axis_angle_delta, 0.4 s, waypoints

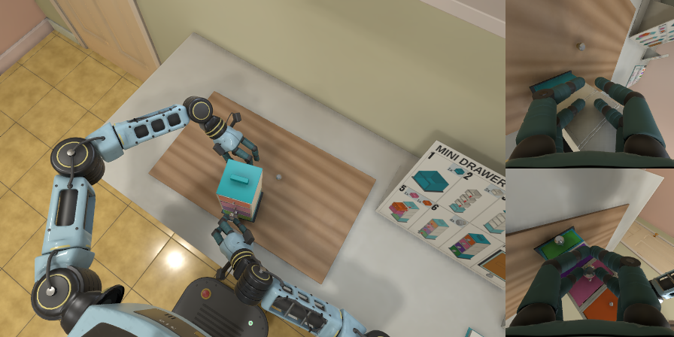R 367 81 973, 45 65 -62, -19 74 64, 0, tips 18 -6 131, 19 7 130, -19 16 131, -19 -17 131. L 554 121 984, -3 -72 -69, 17 -69 71, 12, tips 19 14 131, 19 -14 131, -19 -15 131, -19 15 131. Base. Camera 253 -72 1855, 31 19 -93, 51 -86 0

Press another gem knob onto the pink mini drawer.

right position: 1.2 0.0 0.6; gripper: 0.0; thumb: 0.0 0.3 0.0; index: 0.0 -0.4 -0.1; middle: 0.0 -0.5 -0.2; ring: 0.0 0.5 -0.1
left position: -1.1 -0.4 0.0; rotation: -0.05 0.06 -1.00 0.4; gripper: 1.3; thumb: 0.0 0.0 0.0; index: 0.0 0.0 0.0; middle: 0.0 0.0 0.0; ring: 0.0 0.0 0.0
base: 0.0 0.0 0.0
